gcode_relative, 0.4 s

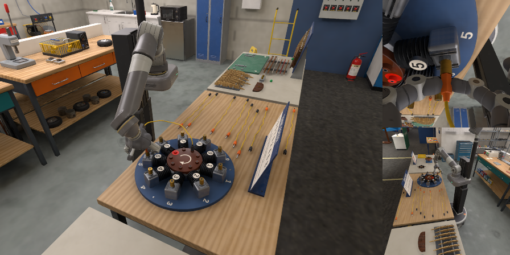R 159 -501 953, 4 50 -86, -99 13 4, 8, tips 0 -17 157, 30 95 176, 0 15 160, -30 94 176. Base. Camera 525 -1292 1644, -16 82 -56, 98 18 0

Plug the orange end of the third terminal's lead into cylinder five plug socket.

G91 G1 X0.2 Y0.6 Z1.0 A0.0 B0.0 C0.0 S9.2
M100 (thumb) 0.0 -24.7 16.0
M100 (middle) 0.0 38.2 29.3
